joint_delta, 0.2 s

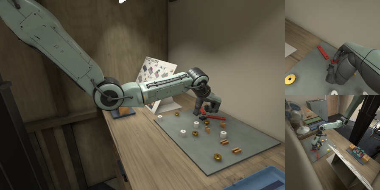R joints -9 28 70 19 -63 -11, 728 200 870, -7 20 -98, 93 36 0, 19, tips 23 29 128, 23 83 130, 8 52 90, -13 49 79. Torso joints 711. Base. Camera 383 -501 1277, 6 93 -37, 99 -9 -7

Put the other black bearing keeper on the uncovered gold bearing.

R500500488502511496501t500499500i500500500m500500500r500500499 B500500500
